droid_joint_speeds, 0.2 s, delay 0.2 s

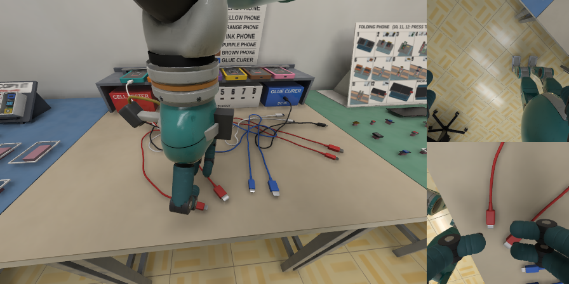R joints 73 57 -80 135 71 -82 151, 281 -141 56, 1 0 -100, 56 -83 1, 22, tips 0 -20 129, 12 19 131, -12 19 130. L joints -3 145 30 86 -36 101 -69, 346 331 491, 0 0 -100, 0 -100 0, 126, tips 0 75 145, 12 -74 147, -12 -74 147. Torso joints 486. Base. Head -46 39. Camera 168 -61 253, 54 -56 -63, -72 -70 0

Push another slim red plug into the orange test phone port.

[-0.01, -0.01, 0.00, 0.01, -0.02, 0.00, 0.04, 0.83, 0.000, 0.000, 0.000, 0.000, 0.000, 0.000, 0.000, 0.000, 0.000, 0.00, 0.00, 0.00, 0.00, 0.00, 0.00, 0.00, 0.00, 0.000, 0.000, 0.000, 0.000, 0.000, 0.000, 0.000, 0.000, 0.000, 0.000, 0.000, 0.000, 0.00, 0.00, 0.00]
